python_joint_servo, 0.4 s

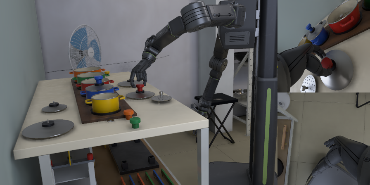R joints 7 23 -59 25 133 -11 27, 276 -276 441, 27 72 -64, 10 -68 -73, 81, tips 13 -10 103, 18 89 104, 3 90 105, -11 90 102, -24 88 86. L joints 96 65 -118 116 46 -80 111, 489 351 907, 0 0 -100, -65 -76 0, 46, tips 13 -10 105, 20 -68 105, 6 -69 105, -8 -34 56, -18 -33 50. Torso joints 728. Base. Camera 172 1572 1177, 25 -94 -24, -97 -24 -6
right.servo_j([0.122, 0.399, -1.024, 0.442, 2.315, -0.199, 0.468])
right.gripper.move(0.081)
right.move_thumb(0.013, -0.010, 0.103)
right.move_index(0.018, 0.089, 0.104)
right.move_middle(0.003, 0.090, 0.105)
right.move_ring(-0.011, 0.090, 0.102)
right.move_little(-0.024, 0.088, 0.086)
left.servo_j([1.680, 1.137, -2.052, 2.017, 0.798, -1.393, 1.939])
left.gripper.move(0.046)
left.move_thumb(0.013, -0.010, 0.105)
left.move_index(0.020, -0.068, 0.105)
left.move_middle(0.006, -0.069, 0.105)
left.move_ring(-0.008, -0.034, 0.056)
left.move_little(-0.018, -0.033, 0.050)
torso.move(0.728)
base.move(0.000, 0.000, 0.000)

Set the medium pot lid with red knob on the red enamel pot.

left.servo_j([1.685, 1.140, -2.050, 2.025, 0.806, -1.405, 1.939])
left.gripper.move(0.039)
left.move_thumb(0.013, -0.015, 0.105)
left.move_index(0.020, -0.063, 0.105)
left.move_middle(0.006, -0.063, 0.105)
